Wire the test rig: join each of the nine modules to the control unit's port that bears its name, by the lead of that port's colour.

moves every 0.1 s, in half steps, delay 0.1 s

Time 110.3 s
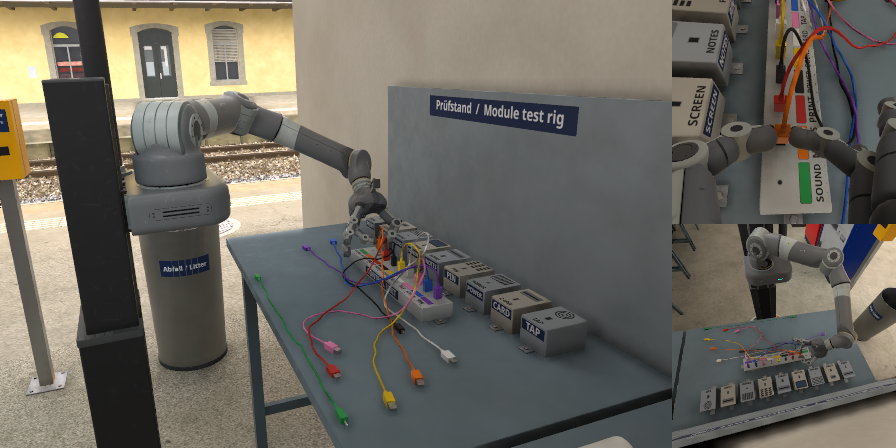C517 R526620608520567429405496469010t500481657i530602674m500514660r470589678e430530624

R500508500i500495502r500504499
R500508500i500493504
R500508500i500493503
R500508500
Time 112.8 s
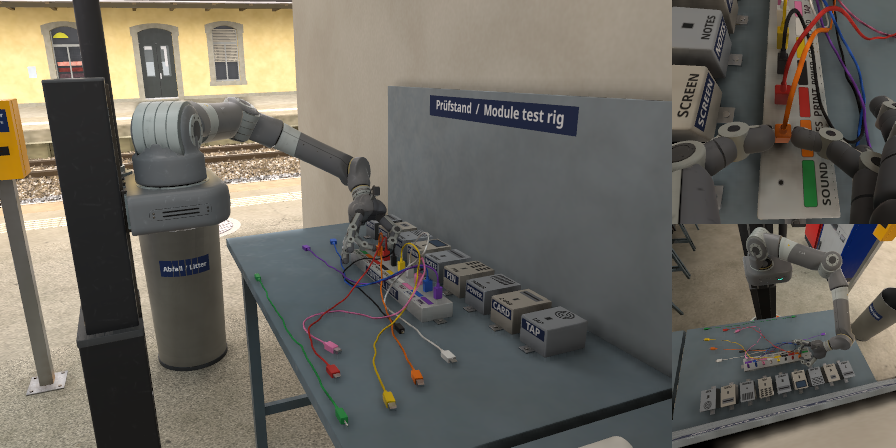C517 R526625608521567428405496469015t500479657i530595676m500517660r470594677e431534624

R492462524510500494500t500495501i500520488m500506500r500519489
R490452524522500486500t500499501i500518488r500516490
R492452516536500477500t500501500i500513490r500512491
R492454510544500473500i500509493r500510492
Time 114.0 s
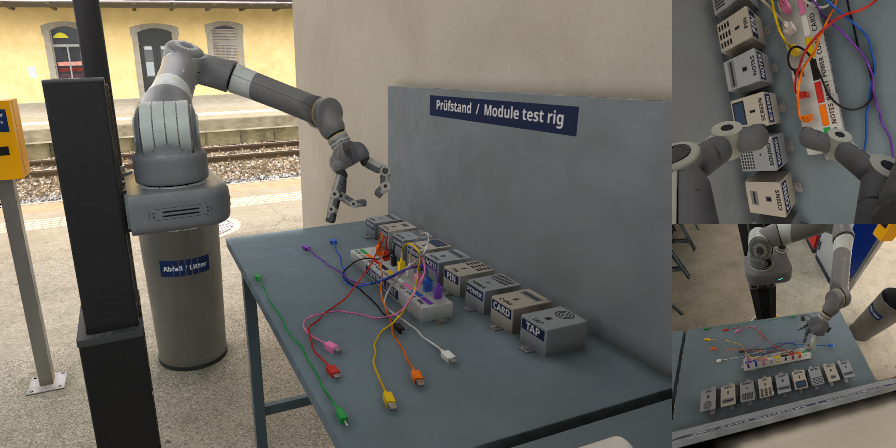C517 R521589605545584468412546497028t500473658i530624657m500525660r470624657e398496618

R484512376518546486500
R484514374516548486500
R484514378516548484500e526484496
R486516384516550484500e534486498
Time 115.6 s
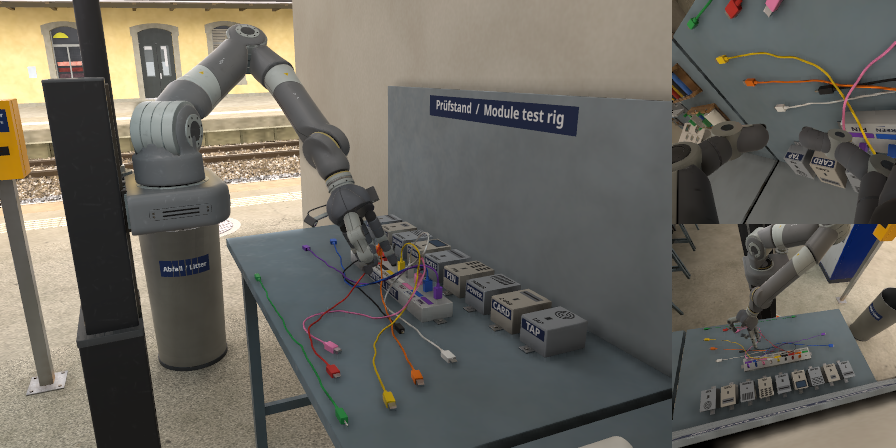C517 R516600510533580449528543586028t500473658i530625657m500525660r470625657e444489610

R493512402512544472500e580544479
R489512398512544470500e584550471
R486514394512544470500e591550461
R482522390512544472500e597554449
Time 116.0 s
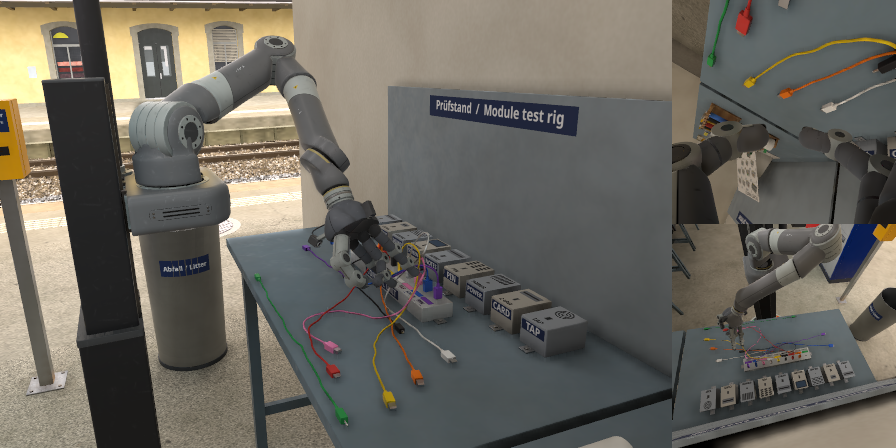C517 R514603487531578446565525572028t500473658i530625657m500525660r470625657e463498604

R476530386512544470500e603558429
R462540389512538472500e599564423
R449548397510530476500
R449554407508522484500
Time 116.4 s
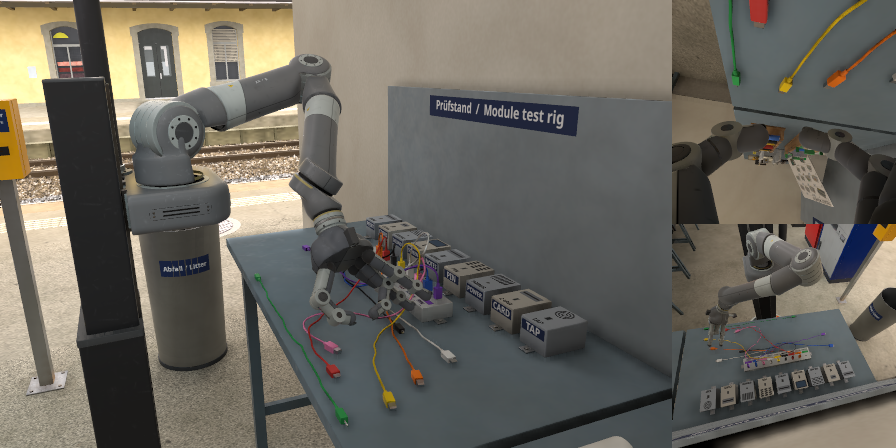C517 R508610463530577443588502548028t500473658i530625657m500525660r470625657e485510589

R455558419504514490500
R469554438e543576433
R483542458e527560454
R490522480500500500500e514532474
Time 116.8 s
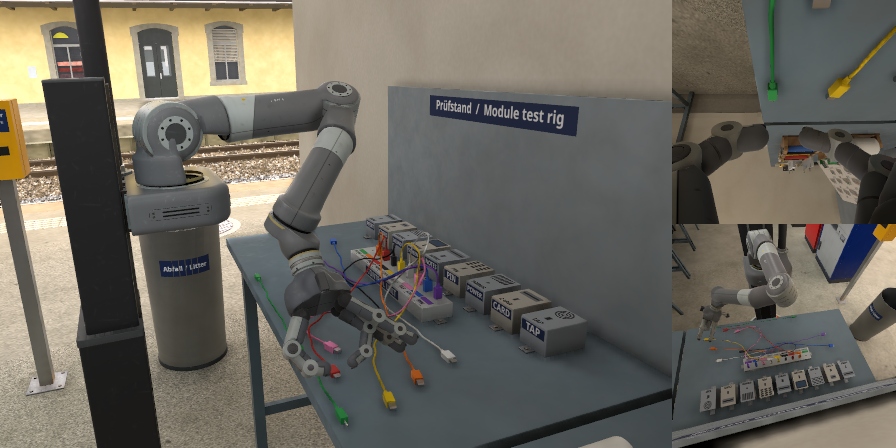C517 R498621446529576442593492537028t500473658i530625657m500525660r470625657e500526571

hold
hold
hold
R504528492500498500500t500503500m500497500
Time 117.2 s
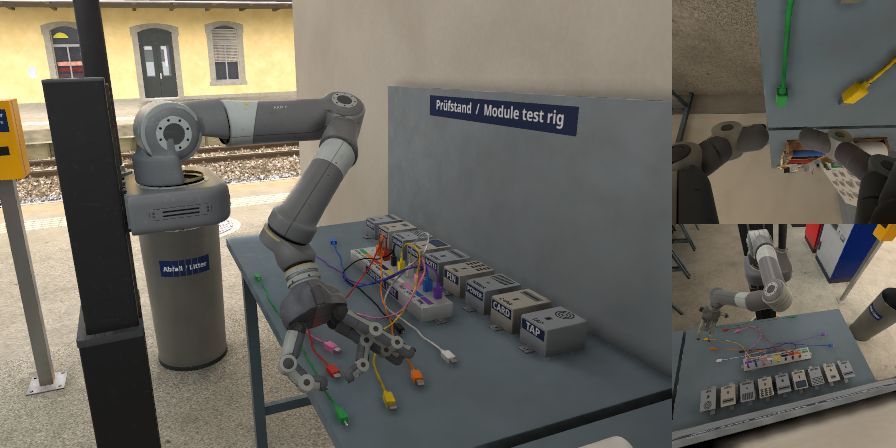C517 R497625442530576442592492537028t500473658i530625657m500525660r470625657e501530568

R506554486t500505498i500498502m500492496r500498502
R506554488500498500500t500503500i500500499m500497500r500500499
R504538494t500506498i500497502m500491496r500497502e500538494
R500524498t500500501i500501499m500502502r500500499
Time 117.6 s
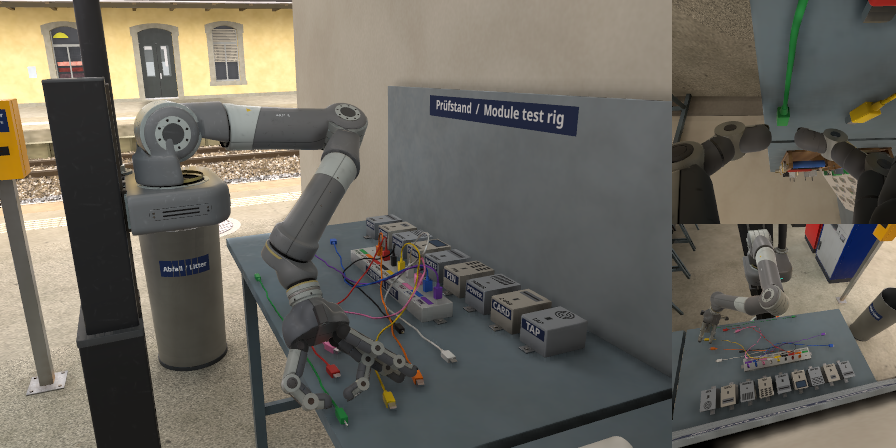C517 R498632440530576443592492538021t500476657i530624658m500520659r470624657e502538565

R500518500r500503497
R500516500i500500501
R500514502i500499501
Rm500501500r500503497
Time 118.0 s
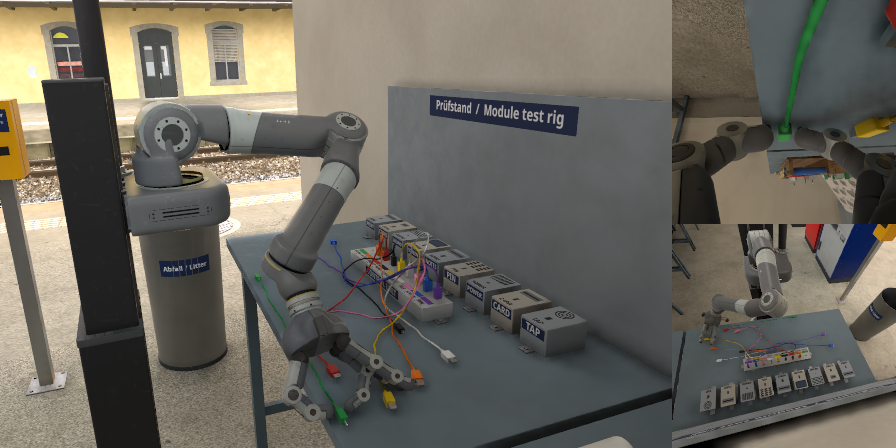C517 R498637439531576443592491538019t500478657i530626655m500520660r470619662e502542564

Rt500497502i500501499
Ri500500501
Rr500506494
Rt500502502i500498502m500496500
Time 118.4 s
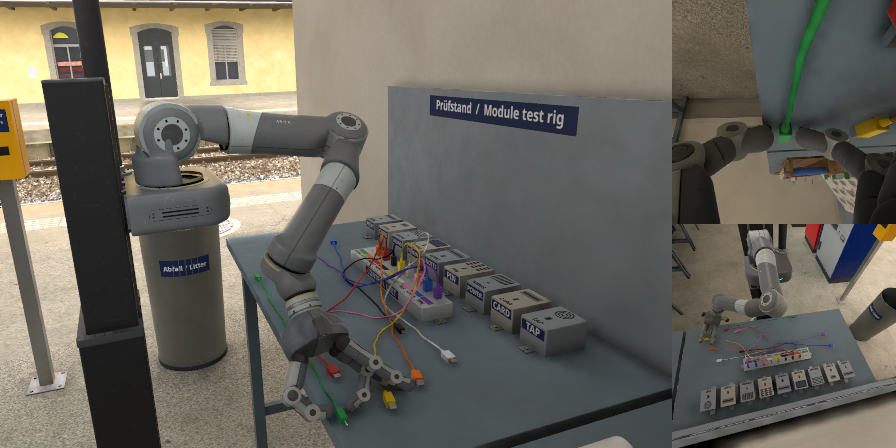C517 R498637439531576443592491538020t500478656i530627655m500522660r470618663e502541563

Rt500503502i500498502m500495500
R502512504m500495500
Rt500503502m500495500
Rm500495500
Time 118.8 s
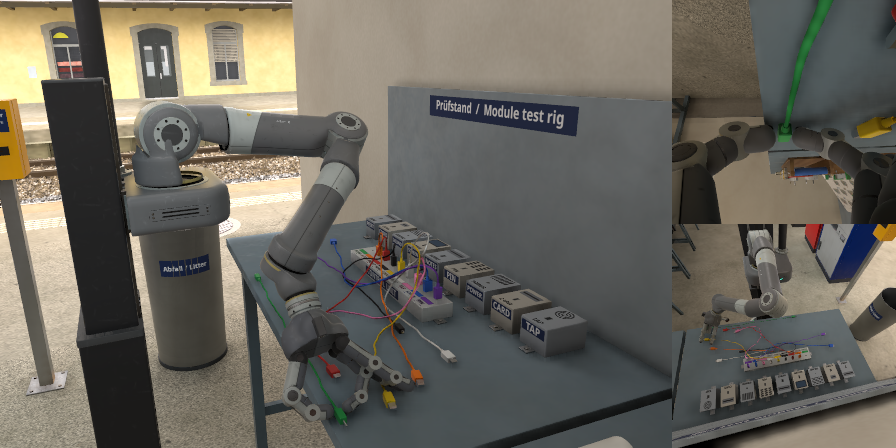C517 R497637439531576443592491538014t500480657i530627655m500517660r470619662e502542564

Rt500503501m500495500
Rt500501499i500498502m500494497r500505495
R504514502t500509495i500495504m500482489r500502498
Rt500516490i500491508m500472479r500499501
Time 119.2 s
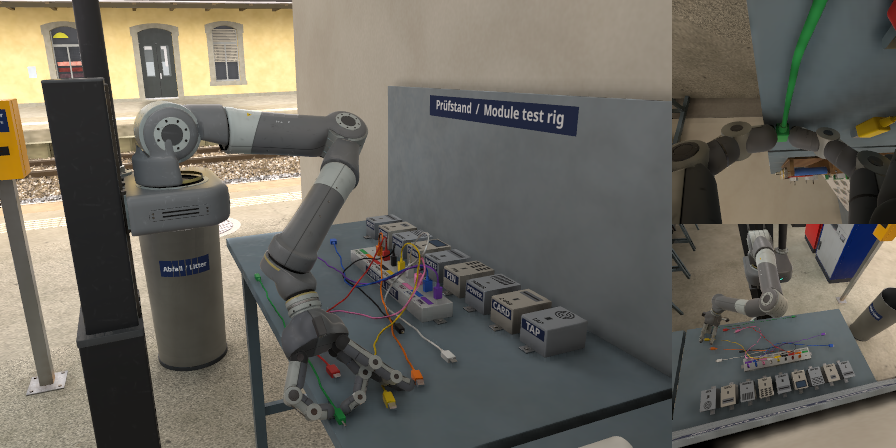C517 R498637439531576443592491538009t500481657i530626656m500514661r470619662e502541564

Rt500519489i500489509m500470477r500495504
R502510502t500520489i500488510m500469477r500494504
R500498500i500488510r500494504
R498482498t500520488i500487510r500494504
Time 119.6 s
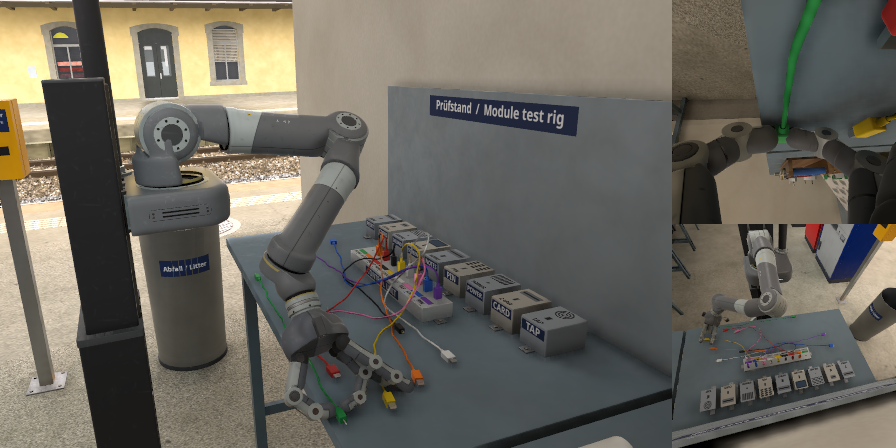C517 R498637440533576444592489538006t500482656i530623659m500512659r470614666e503541563

R498458496t500520488i500488509m500467476r500492505
R500444500e496458518
R498460500t500519489i500499500m500469478r500494503e496474512
Rt500516491i500501500m500473482r500493504e498494504
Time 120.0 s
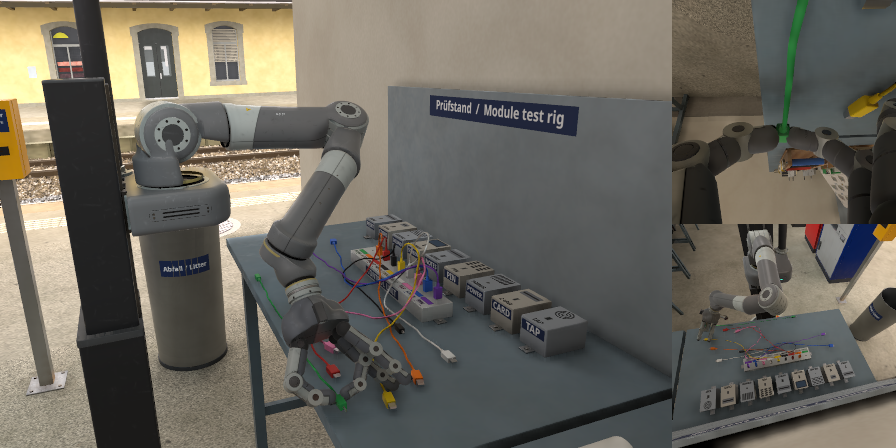C517 R498631439531576444592491539006t500483656i530606671m500513660r470606671e503534564

R500500498t500513493i500501500m500478486r500492504
Rt500510495m500483490r500493504
R500498502t500509495i500501499r500497501
R500496504500500502500i500502499r500499500
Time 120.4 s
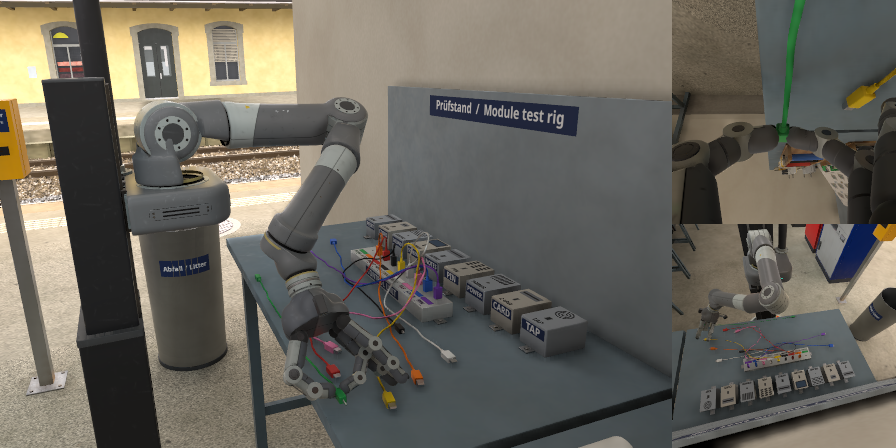C517 R498628439531576443592492539006t500483657i530605672m500512660r470597676e502533565

R504474510498496508500
R508448518496490516500i500505497r500499500
R510426528496484526500t500511495m500482489e475434548
R509412536494482532500t500513493m500478486e461424557
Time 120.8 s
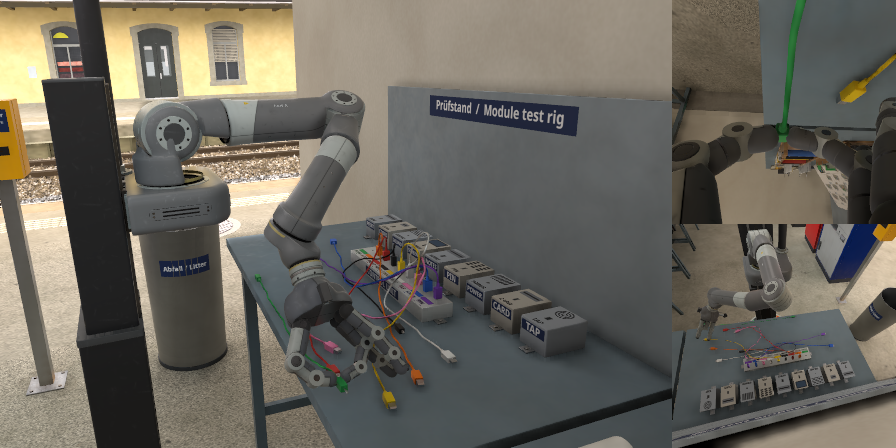C517 R498623441529577443591497541006t500483657i530604673m500512660r470596676e501527569

R507414546494480534500t500515491m500475483e451418565
R507424556493478536500t500517489m500472480e441446575
R505432564495478536500t500520488m500469477e433488591
R501442584495476540500t500521487m500468475e419504595
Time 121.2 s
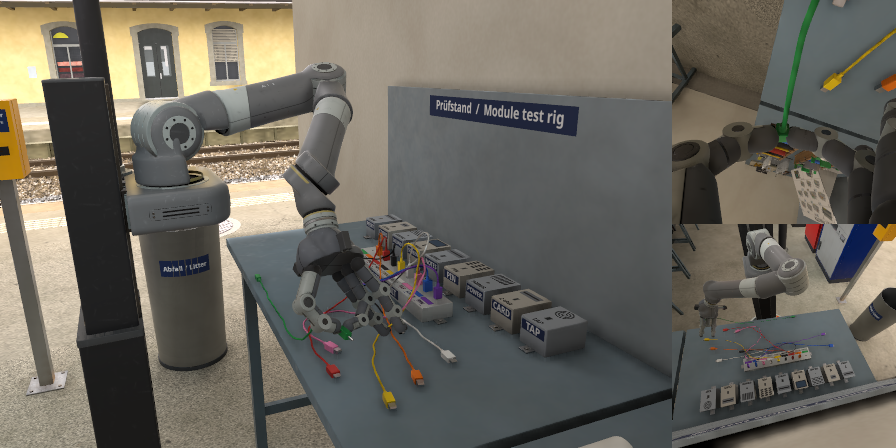C517 R500603452517580443580522556006t500483657i530607671m500512660r470595676e490512583

R497456600495472544500e407500595
R494470610495470546500t500520487e399512591
R492482612497468546500e397522583
R492488614499468546500e399518569
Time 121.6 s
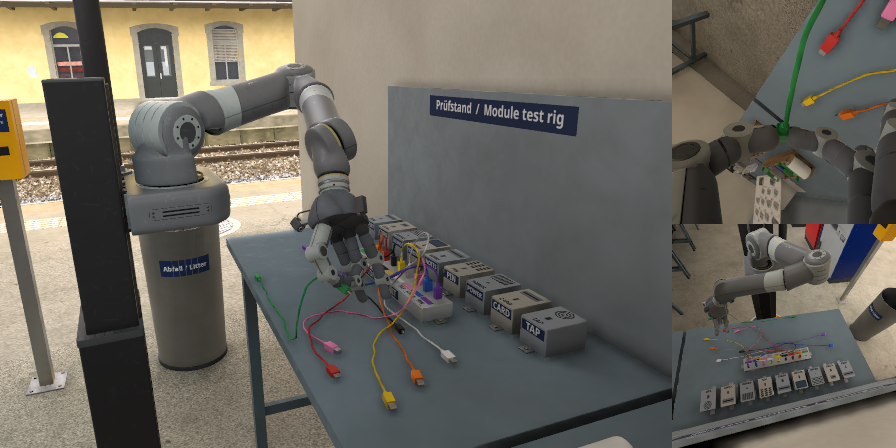C517 R500594469505582443559543568006t500483657i530607671m500513660r470595676e470513604

R490490614501466546500e403512555
R490488612501464546500
R488488612501464546500
R490490614503464544500
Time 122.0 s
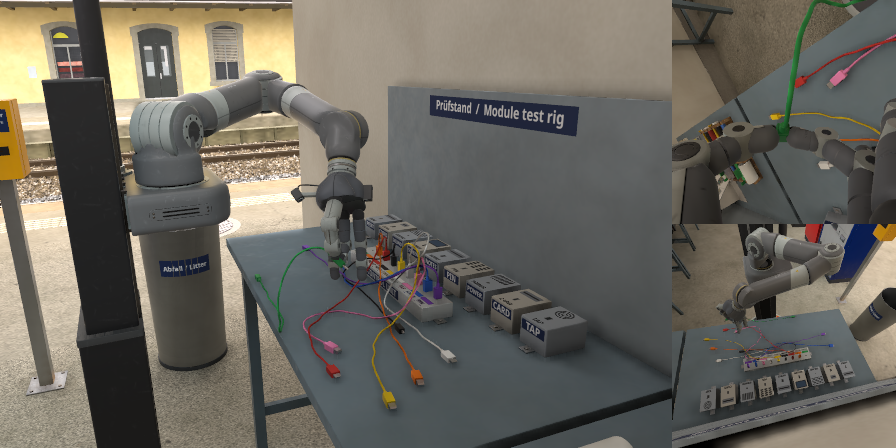C517 R498590494493581442522558578006t500483657i530607671m500512660r470595676e448516617

R490490614505462542500
R490492616505460540500
R490492618505460540500
R490494620503458538500
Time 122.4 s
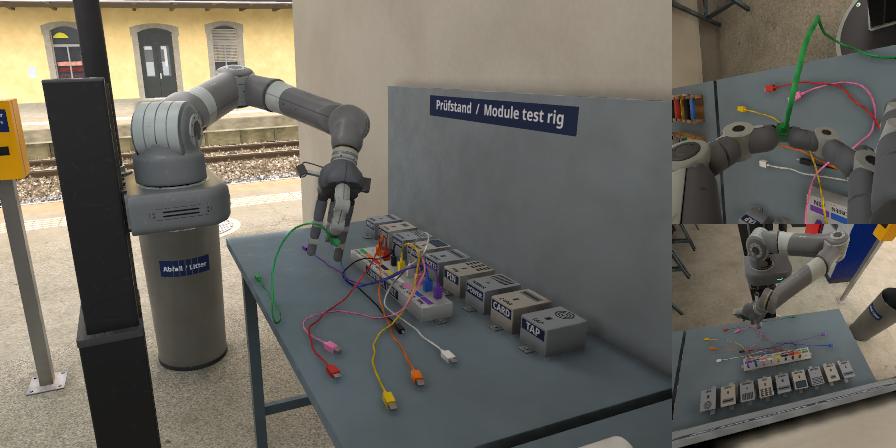C517 R495587522484578440474556579006t500483657i530607671m500513660r470595676e429512622

R492500622503456536500
R494504624504456534500
R496506628504454534500
R498510628504452532500
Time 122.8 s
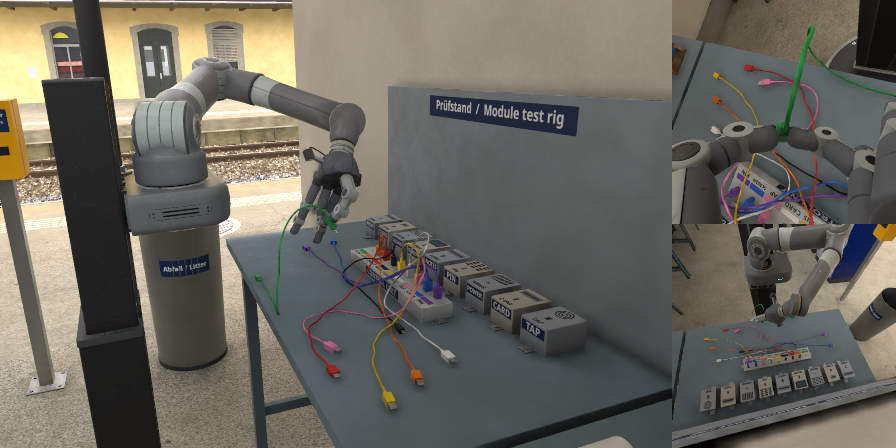C517 R494586549484575436436542565006t500483657i530607671m500512660r470595676e415506622

R498512630502452530500
R498512632500452526500e468502500
R500512632500452524500e476510502
R512516628498454522500
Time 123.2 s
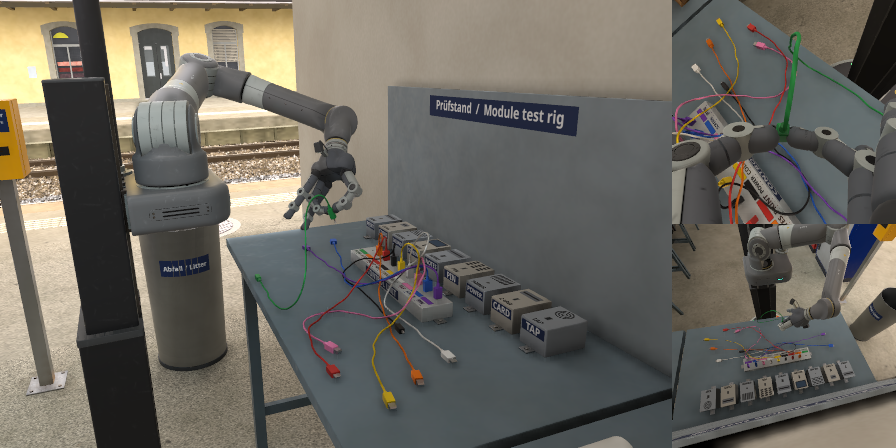C517 R494588578493572431410525535006t500483657i530607671m500512660r470595676e406505622

R530520622496454520500
R556524609494456520500
R579530593494458518500
R591546573494460516500
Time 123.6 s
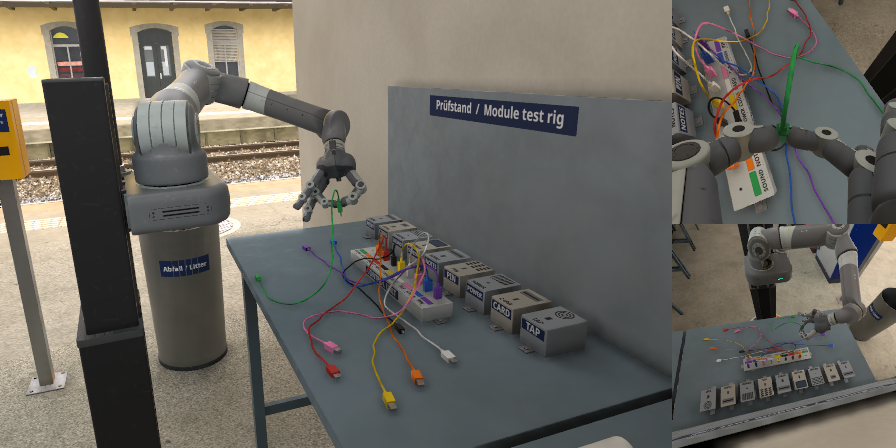C517 R501592605506569428400510501006t500483657i530607671m500512660r470595676e409510623

R591562557492462514500
R569584539494470510500
R542600523498480506500
R518590508500490502500
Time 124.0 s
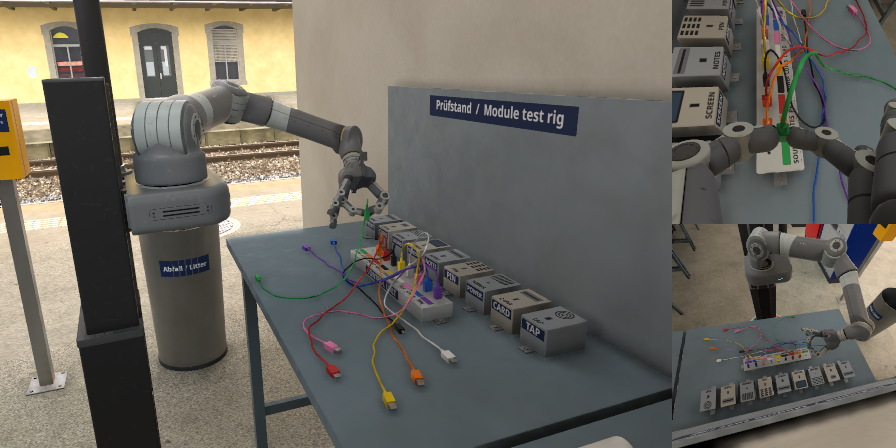C517 R519605618518566427403498474006t500483657i530607671m500512660r470595676e425524625

R506568500
R500538496502498500500
R500514498m500469477r500499500
Rt500517489m500471480
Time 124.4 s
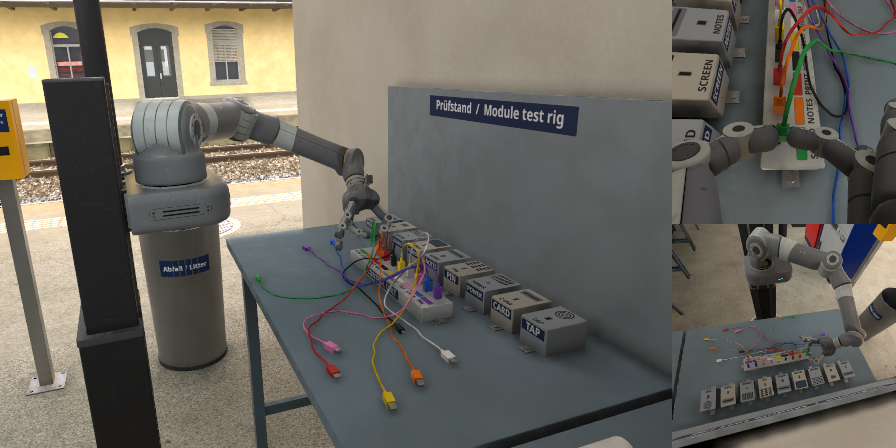C517 R522620619520566427405496470006t500483657i530607671m500512660r470595676e429534624

Rt500514491i500498501m500476484r500496502
Rt500511494i500497502m500480488r500494502
Rt500509495i500499501m500484491r500497501
Rr500501500
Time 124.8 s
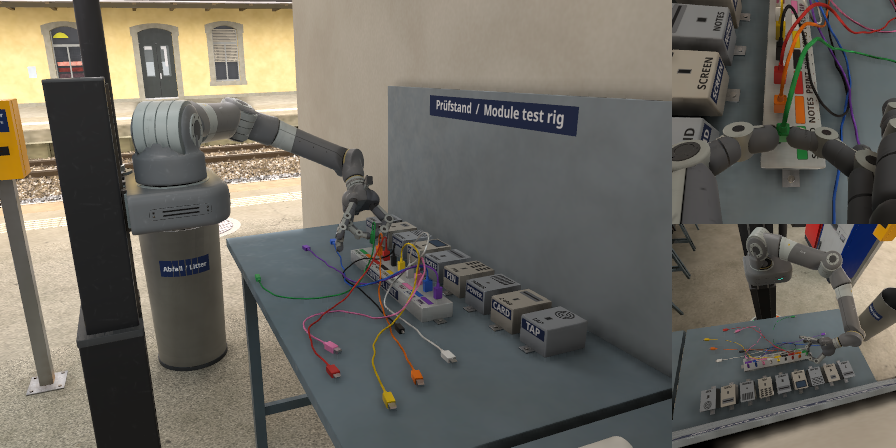C517 R522620619521566428405496469006t500483657i530606672m500512660r470592677e429534624

Ri500501499r500504499
R502498498
hold
Ri500505497r500501499
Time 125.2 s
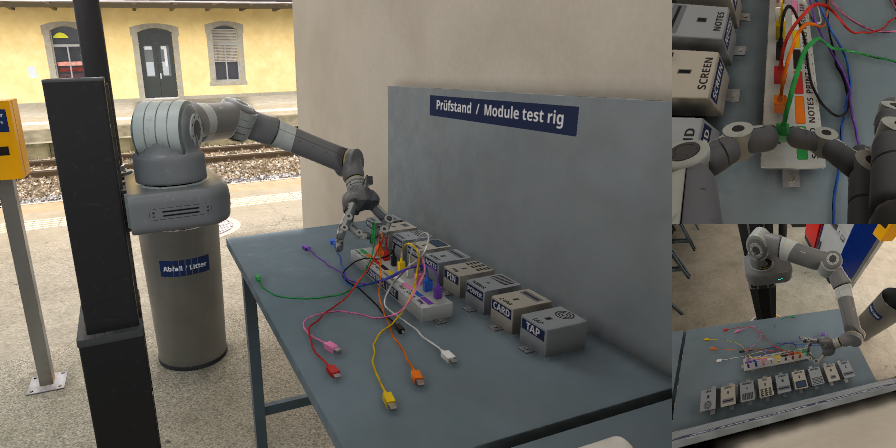C517 R522620619521566428405496469006t500483657i530603674m500512660r470593677e429534624

hold
R498502500
R498506502
R500510502502500500500
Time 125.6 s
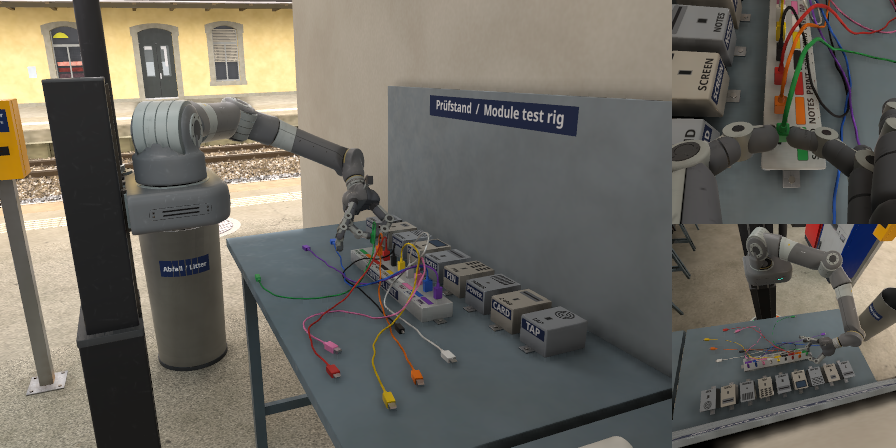C517 R522620619521566428405496469006t500483657i530607671m500512660r470593677e429534624

R500510502
R500508500
R500508500
R500508500
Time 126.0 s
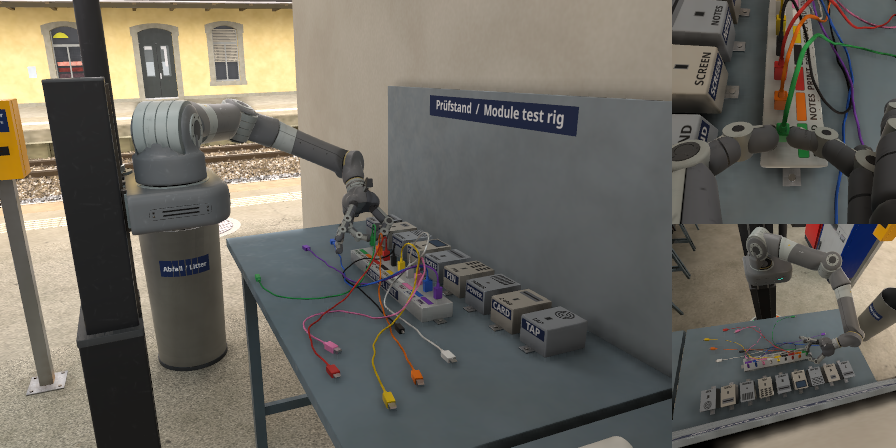C517 R522622619521567428405496469006t500483657i530608671m500512660r470594676e429535624

R500508500
R500508500r500501500
Rt500512494m500480488
Rt500514492m500477485
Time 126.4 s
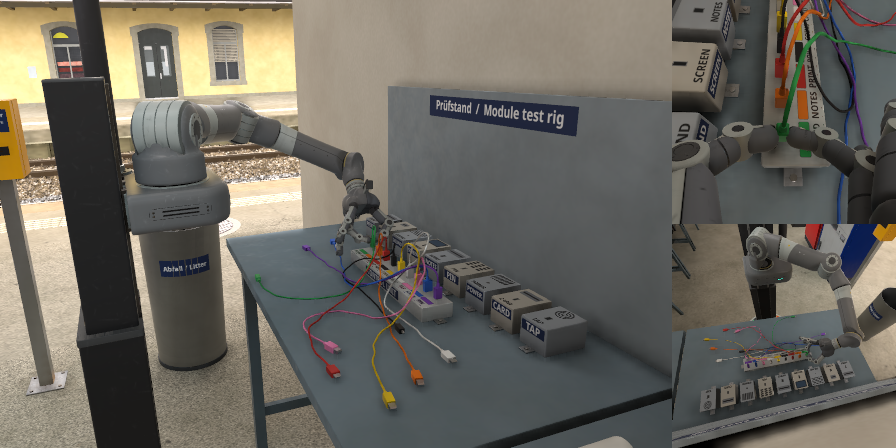C517 R522623620521567428405497469007t500483657i530608671m500512660r470594676e430536624

Rt500516491m500474483
Rt500518489m500472480
R498506498t500521486m500468475
R498510498
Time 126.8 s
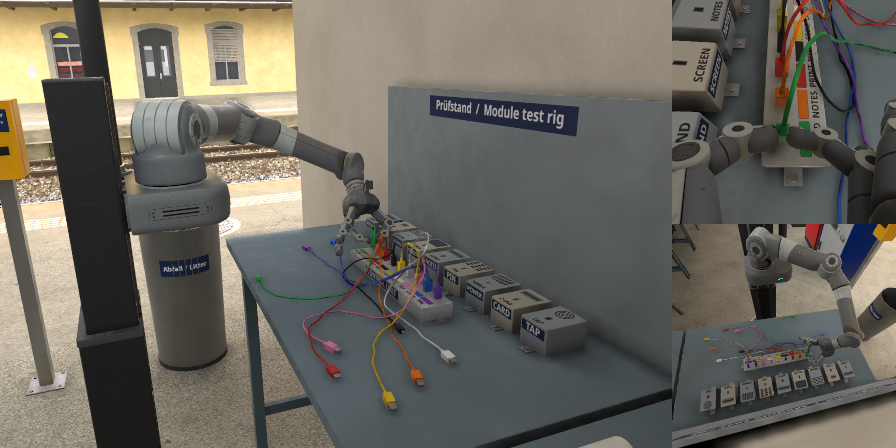C517 R522623620521567428405497469006t500483657i530608671m500512660r470595676e430536624

R500514498
R498514498t500520487
R498518498
R498520498
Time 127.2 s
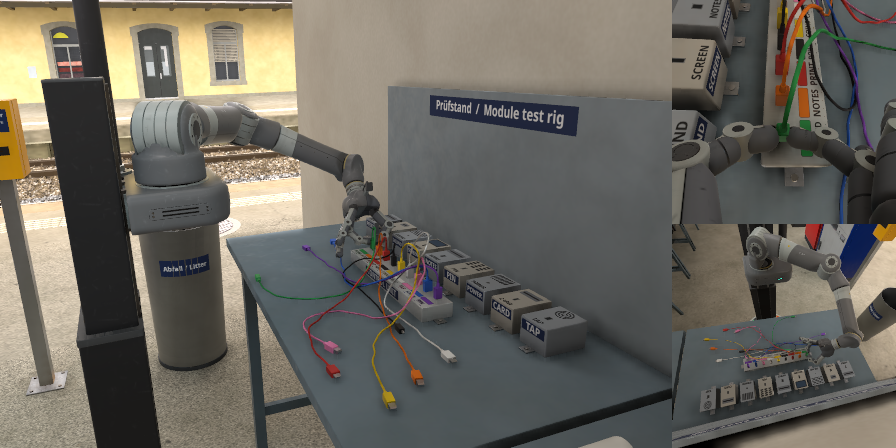C517 R522625620521567428405497469006t500483657i530608671m500512660r470595676e430537624

R500518498
R498514498
hold
hold
R498508498t500512493m500480488
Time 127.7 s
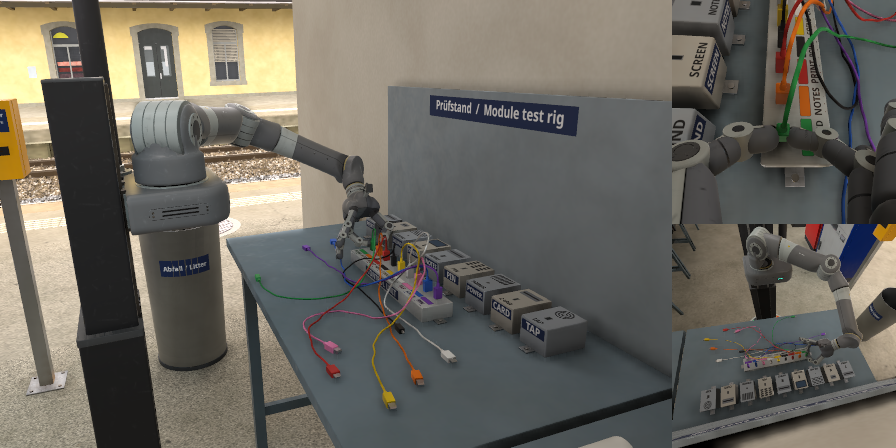C517 R522626620521566428405497469006t500483656i530608671m500513660r470595676e430538624

R498500498t500501499m500497499
Rt500499500m500501500
R500500498t500497500m500502500
Rt500497500m500503500
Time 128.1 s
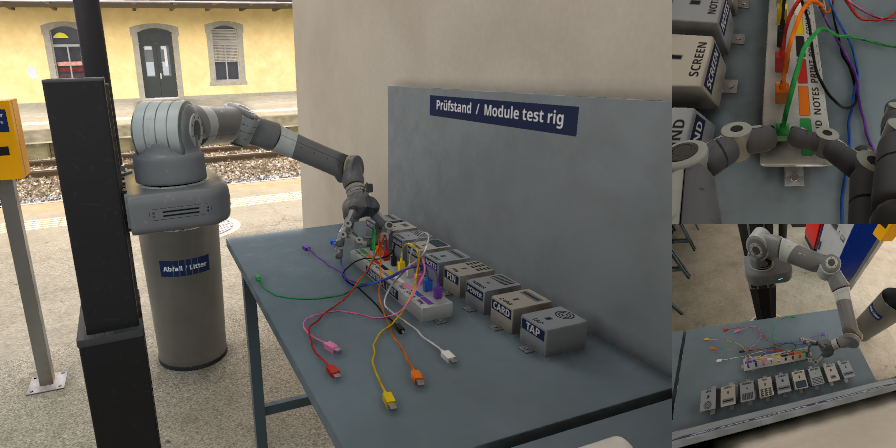C517 R522626620521567429405497469009t500481657i530608671m500514660r470595676e430538624

R500496500t500493500i500504497m500508500r500507497
R496480510502500498500t500490501i500508495m500511500r500517491
R494462522508500494500t500493501i500506495m500508500r500519489
R492454524522500486500t500498501i500512491r500516489
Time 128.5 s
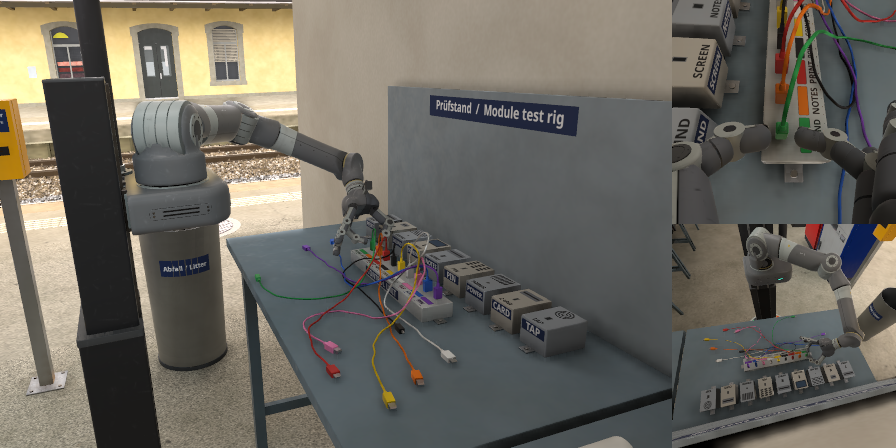C517 R521623621521568429405498469025t500474657i530611668m500522660r470605671e429536624

R492454518536500479500i500511491r500513490
R492454510542500475500i500510492r500511491
R494454506544500473500
R494442506542500473500
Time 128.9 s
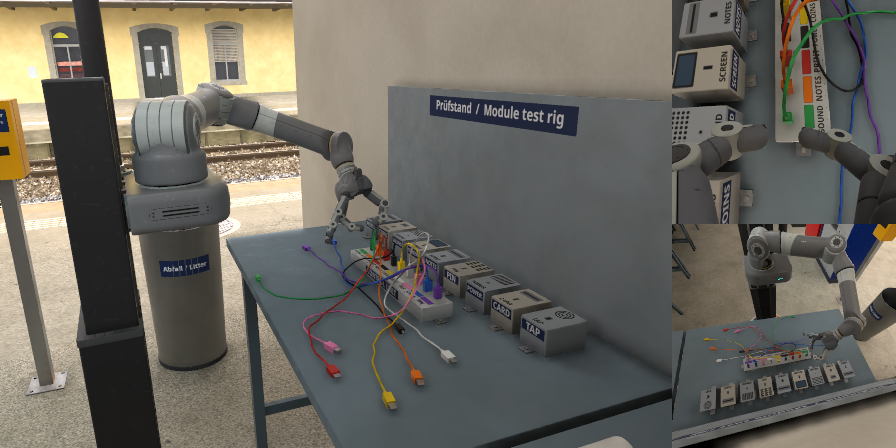C517 R520613625534580450406522472028t500473658i530623658m500524660r470621659e414524625

R494426504536500477500r500502498
R492408486528500488500
R491402462520502502500
R487432422518502508500
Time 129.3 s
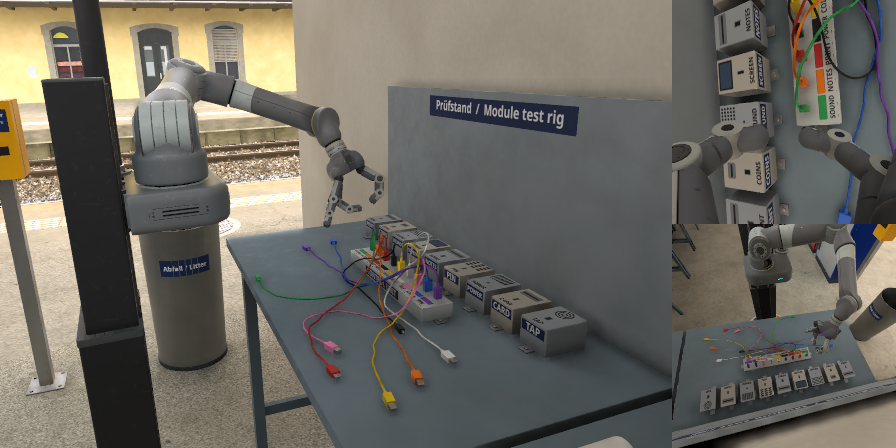C517 R519598625545584469411540480028t500473658i530625657m500524660r470624657e398507622

R482472390520500512500
R480498376522500512500
R482512374522500512500
R482516376518498514500
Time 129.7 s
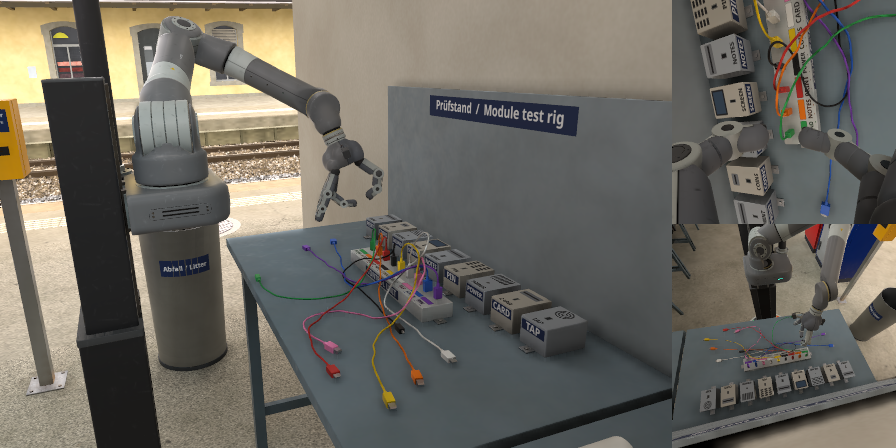C517 R514590601537592486407535487028t500473658i530625657m500524660r470624657e400483612

R480516376516498514500
R482516376514496512500
R484516374508494512500
R488516376502494512500
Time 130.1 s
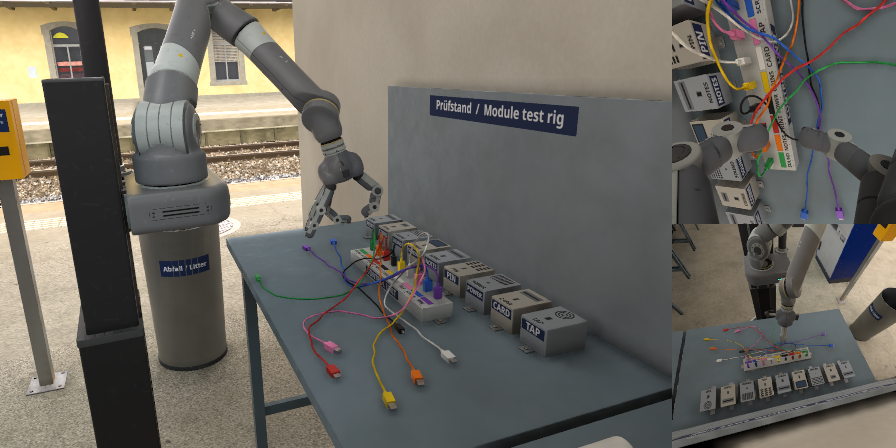C517 R510593577529596497405529489028t500473658i530625657m500524660r470624657e418461597

R492518378496492510500
R494518378488490510500
R496518378482490510500
R496518380476490510500e556538519
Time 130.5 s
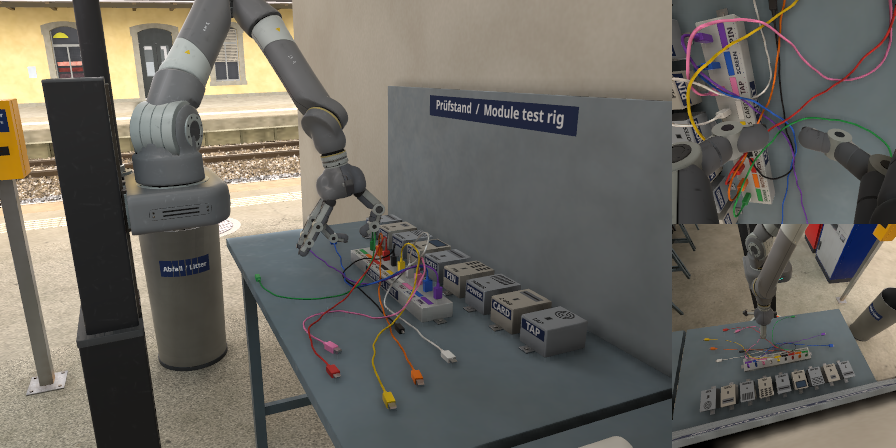C517 R508598546521598495404520482028t500473658i530625657m500524660r470624657e436456587

R496520380470490508500
R494520380464492505500
R492520380460492505500
R490526384460492505500
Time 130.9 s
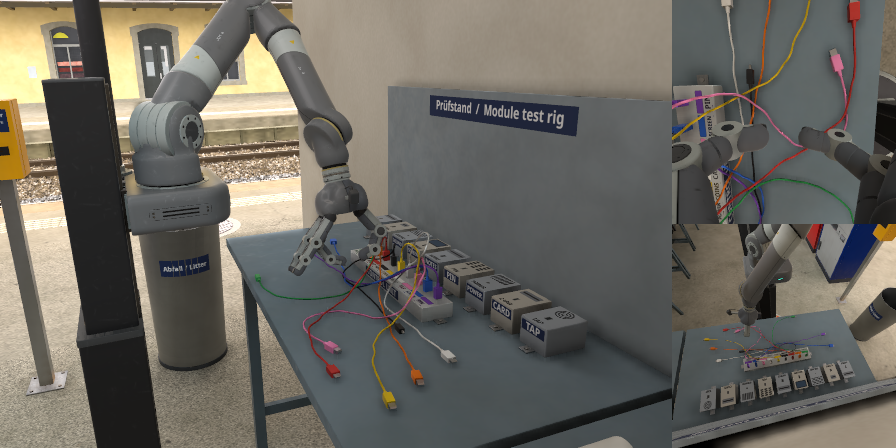C517 R506602518516595474405509472028t500473658i530625657m500524660r470624657e449465590

R486534390460492505500e562566519
R485538410466492504500e558560509
R485538430474496502500e550570517
R481538438478498502500e537598539
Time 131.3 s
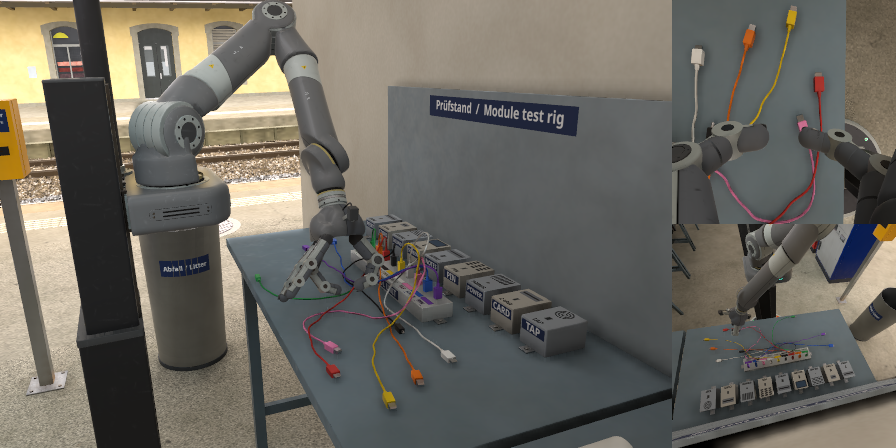C517 R503608498515587454406498466028t500473658i530625657m500524660r470624657e463478593

R479542440484496502500e535618543
R477548442490498502500e540620527
R473548442494498500500e542610511
R471540450
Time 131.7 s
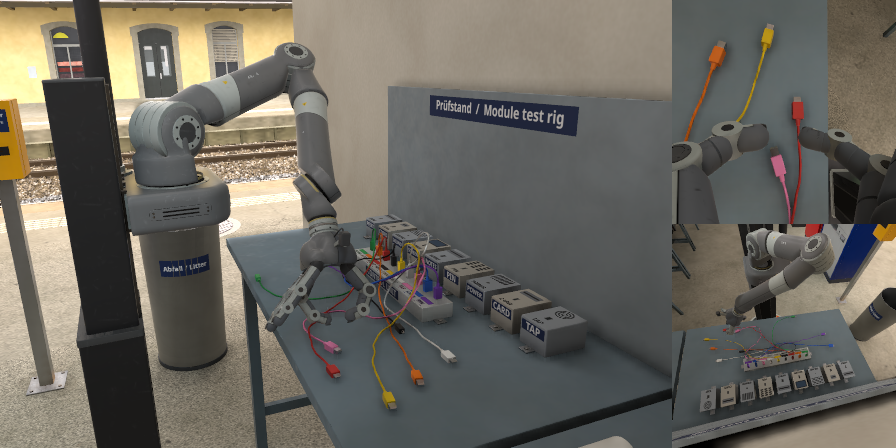C517 R497619482514581443407491465028t500473658i530625657m500524660r470624657e472501599

R471528462
R482514482
hold
R500500500
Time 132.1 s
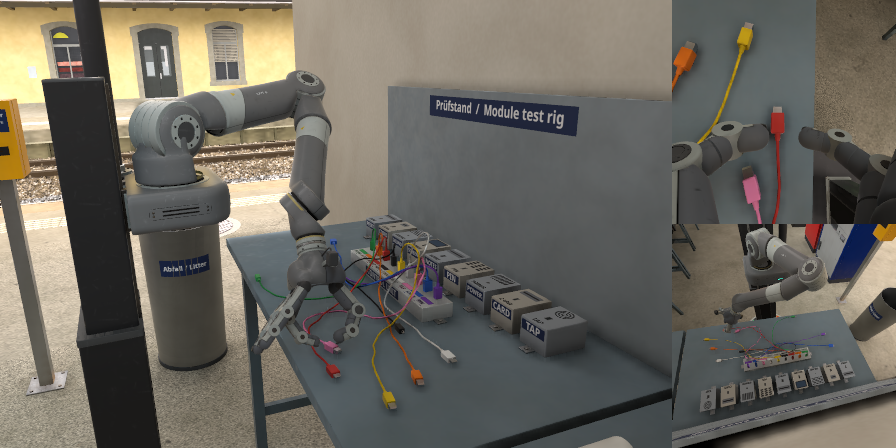C517 R492625475515581443407492464028t500473658i530625657m500524660r470624657e477518600

hold
R500506498
R504532492500498500500
R508554486498494500500
R508550488
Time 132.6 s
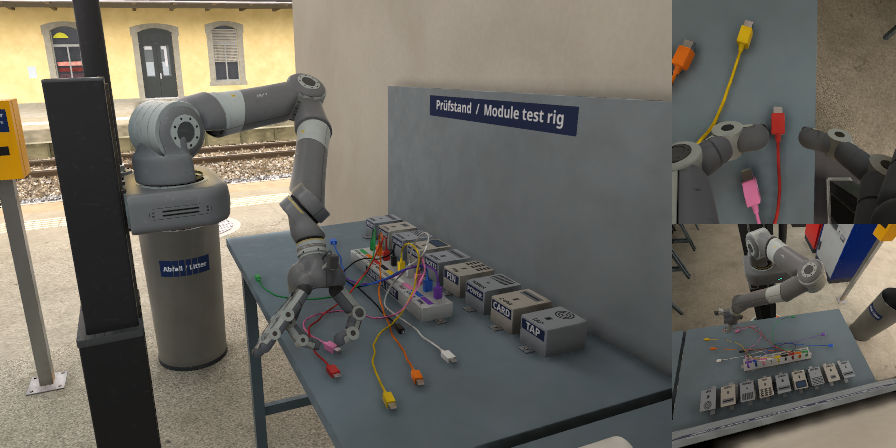C517 R492626475515581443407492464028t500473658i530625657m500524660r470624657e478522599

R502536496
R500524500
R500518500
R500516500
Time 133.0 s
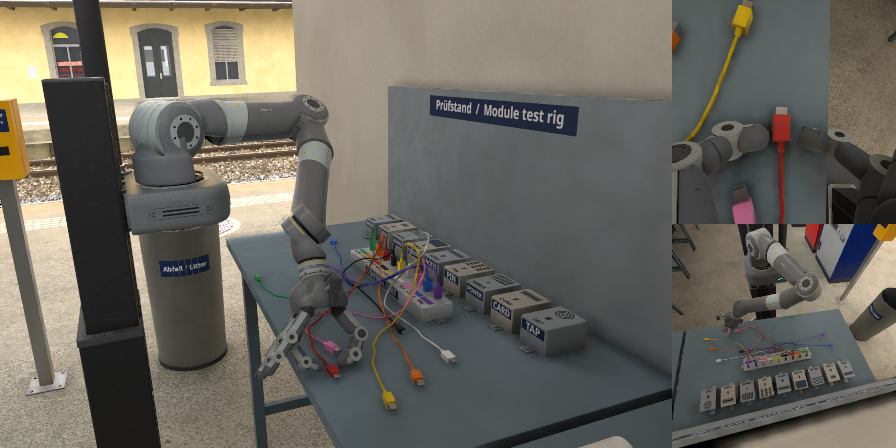C517 R494636473516580442408491462028t500473658i530625657m500524660r470624657e479534599

R500518500
R498518500
Rt500499503
Rt500498504
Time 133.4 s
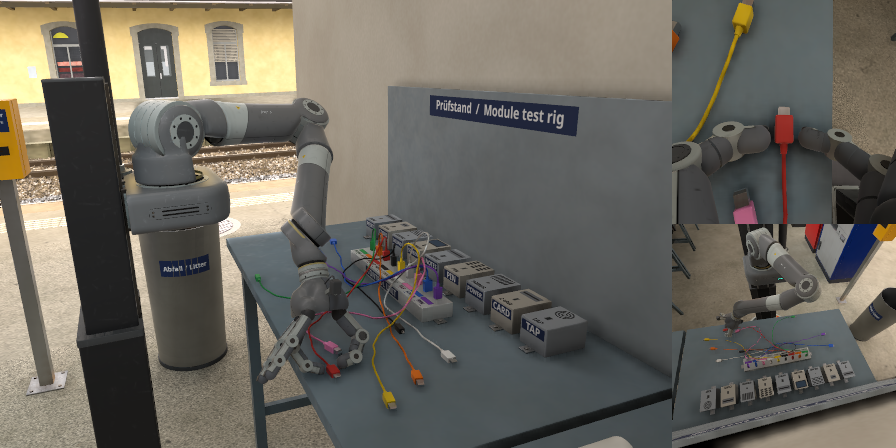C517 R494638473518580443408493462026t500475655i530625657m500524660r470624657e479535599

R496514500500498504500t500498505
hold
Rt500497505
Rt500502504m500495500
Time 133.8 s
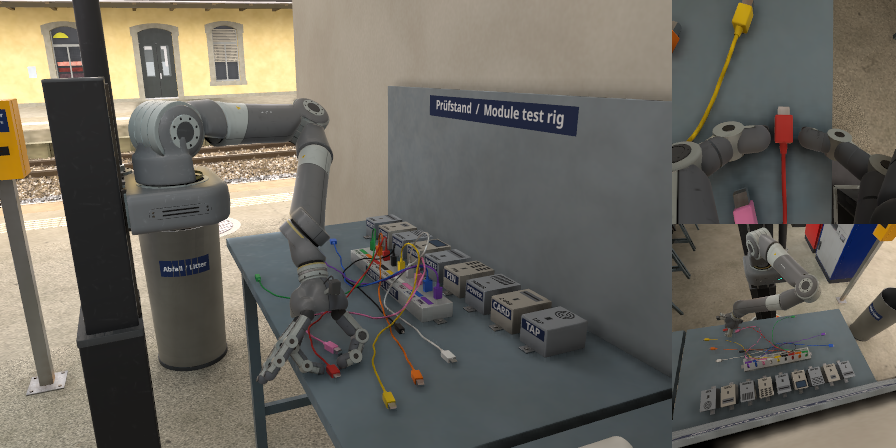C517 R494637473518580443408494462026t500475656i530625657m500524660r470624657e479535599

Rt500502502
Rt500503502m500495500
Rm500495500
Rm500495500
